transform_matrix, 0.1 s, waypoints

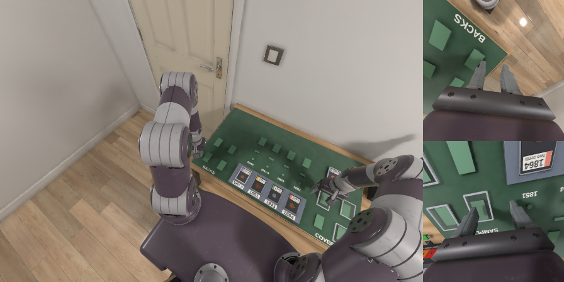R 462 -290 857, 0 1 -100, 2 100 1, 70. L 333 330 882, 1 0 -100, -46 89 0, 34. Base. Head 31 56. Camera 3 37 1650, 47 29 -83, 52 -85 0
right matrix: -1.000 0.021 -0.003 0.462 0.021 1.000 0.012 -0.290 0.004 0.012 -1.000 0.857; gripper: 0.070
left matrix: -0.888 -0.461 0.008 0.333 -0.461 0.888 0.001 0.330 -0.007 -0.003 -1.000 0.882; gripper: 0.034
base: 0.000 0.000 0.000
head: 0.550 0.979

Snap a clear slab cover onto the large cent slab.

right matrix: -1.000 0.021 0.000 0.468 0.021 1.000 0.003 -0.309 0.000 0.003 -1.000 0.853
left matrix: -0.888 -0.461 0.007 0.333 -0.461 0.888 0.001 0.330 -0.007 -0.002 -1.000 0.882
